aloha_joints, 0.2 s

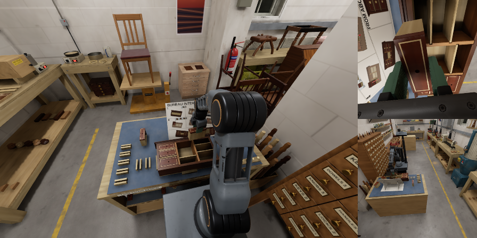R joints 8 21 109 0 50 76, 482 -60 997, 0 0 -100, -100 -10 0, 36. Torso joints 531. Base. Head -11 44. Camera 20 151 1562, 70 -14 -70, -19 -98 0
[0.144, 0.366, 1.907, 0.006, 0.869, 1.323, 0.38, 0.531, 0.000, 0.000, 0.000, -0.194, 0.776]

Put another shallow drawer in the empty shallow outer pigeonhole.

[0.221, 0.385, 1.943, 0.006, 0.814, 1.333, 0.00, 0.531, 0.000, 0.000, 0.000, -0.196, 0.776]
